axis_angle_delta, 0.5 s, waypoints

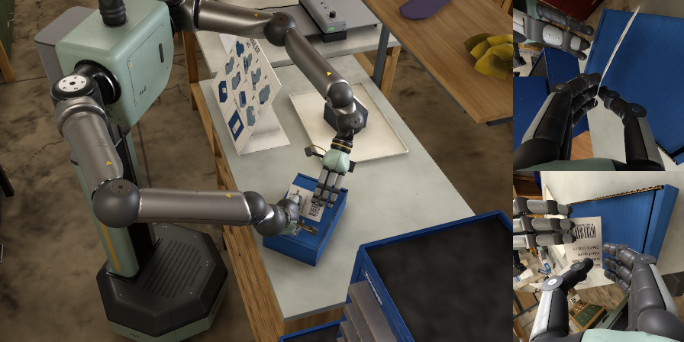R 611 -135 143, 7 72 -69, -7 -68 -73, 15, tips 0 -17 145, 23 15 147, 0 15 147, -23 15 146. L 669 -60 142, -8 -74 -66, -21 67 -72, 0, tips 0 7 145, 23 -5 146, 0 -7 147, -23 -7 146. Base. Camera 828 -1004 1225, -25 65 -72, 94 35 -1

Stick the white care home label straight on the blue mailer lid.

right position: 0.0 0.1 0.1; rotation: -0.98 -0.19 0.01 0.1; thumb: 0.0 0.0 0.0; index: 0.0 0.0 -0.1; middle: 0.0 0.0 0.0; ring: 0.0 0.0 0.0
left position: -0.1 0.2 0.0; rotation: -0.38 -0.76 0.53 0.1; thumb: 0.0 -0.3 -0.1; index: 0.0 0.1 0.0; middle: 0.0 0.6 -0.2; ring: 0.0 0.0 0.0
base: 0.0 0.0 0.0
